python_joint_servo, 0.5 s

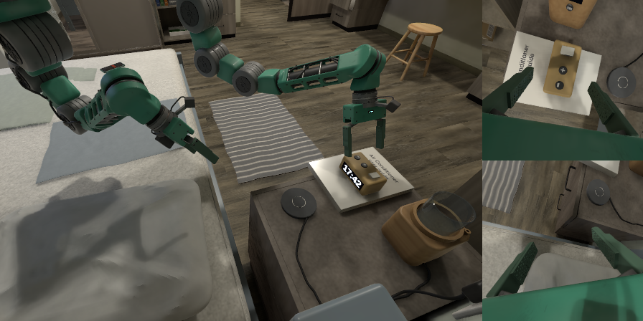R joints -22 -47 80 92 62 -120 149, 370 5 225, 26 49 -83, 93 11 36, 104. L joints 25 10 53 53 57 -113 -1, 611 428 194, 48 -16 -86, -31 -95 0, 104. Torso joints 3. Base. Camera 802 -166 681, -56 39 -73, 58 81 -1
right.servo_j([-0.378, -0.823, 1.390, 1.613, 1.089, -2.102, 2.598])
right.gripper.move(0.104)
left.servo_j([0.435, 0.182, 0.922, 0.924, 1.002, -1.976, -0.010])
left.gripper.move(0.104)
torso.move(0.003)
base.move(0.000, 0.000, 0.000)

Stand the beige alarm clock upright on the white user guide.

left.servo_j([0.454, 0.163, 0.998, 0.931, 1.069, -2.082, 0.055])
